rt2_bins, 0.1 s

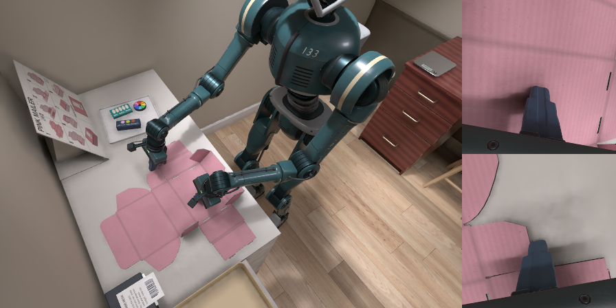R 581 -180 21, 27 -3 -96, -3 -100 3, 0. L 507 32 17, 20 -39 -90, -12 -92 38, 0. Base. Camera 737 460 977, -39 -44 -81, -79 61 5

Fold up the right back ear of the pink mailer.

0 128 131 136 128 128 128 254 128 128 128 128 128 128 255 128 128 128
